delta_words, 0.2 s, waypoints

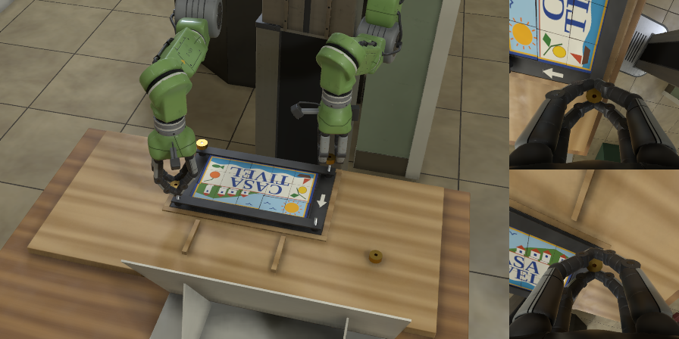R -157 927 998, 0 100 0, -98 0 -21, 0, tips 19 -3 147, 18 4 147, -18 4 146, -18 -2 146. L 170 928 1088, 0 100 0, 2 0 100, 0, tips 19 5 146, 18 -6 146, -18 -5 146, -18 6 146. Base. Camera 1004, 0 66 75, 100 -1 0

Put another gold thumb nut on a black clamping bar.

R right 1 down 4 near 1 open 1t500501499i500497498m500498499r500502499 L right 1 down 3 near 2t500486493i500521489m500520489r500479489 B500500500
